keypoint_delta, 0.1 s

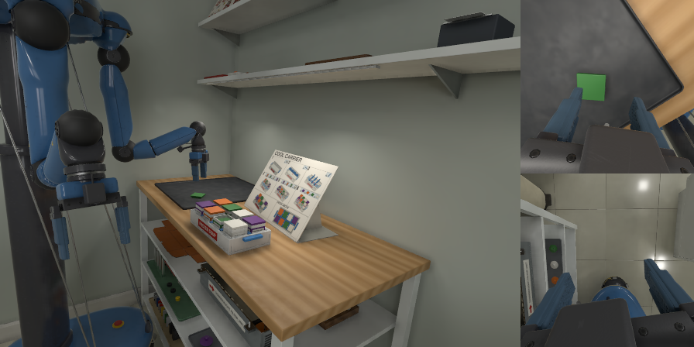R -296 266 515, 22 95 -22, -71 0 -70, 94. L -266 316 1342, 6 100 2, -29 4 -96, 64. Base. Camera 1232, 1 20 98, 100 -6 0

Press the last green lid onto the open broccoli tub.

R500500500 L495530532493498495480503498 B500500500
